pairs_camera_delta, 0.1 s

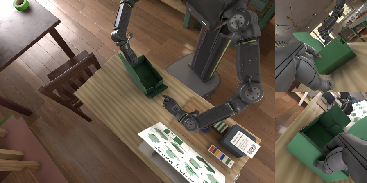R -18 -186 1201, 16 46 87, 56 68 -47, 0, tips 14 30 104, 14 46 103, 5 38 50, -8 36 47, -18 35 43. L 164 56 1044, -33 -17 93, 55 77 33, 39, tips 13 -5 105, 13 -78 106, 6 -36 62, -8 -34 55, -18 -33 50. Base. Camera 1071, -11 -38 -92

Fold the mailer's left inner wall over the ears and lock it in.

R: position x=+2 y=+3 z=+10 rotation rx=+0.4 ry=+0.3 rz=-0.1 grip=+1 thumb thumb_x=+4 thumb_y=+33 thumb_z=-19 index index_x=+6 index_y=-26 index_z=-16 middle middle_x=+0 middle_y=-1 middle_z=+3 ring ring_x=+0 ring_y=+0 ring_z=+0 little little_x=+0 little_y=+0 little_z=+0 | L: position x=-9 y=-5 z=+23 rotation rx=+2.8 ry=-1.1 rz=+1.8 grip=-11 thumb thumb_x=+0 thumb_y=-6 thumb_z=+0 index index_x=+0 index_y=+10 index_z=+0 middle middle_x=+0 middle_y=-1 middle_z=-1 little little_x=+0 little_y=+0 little_z=+0 | base forward=+0 left=+0 turn_left=+0.0
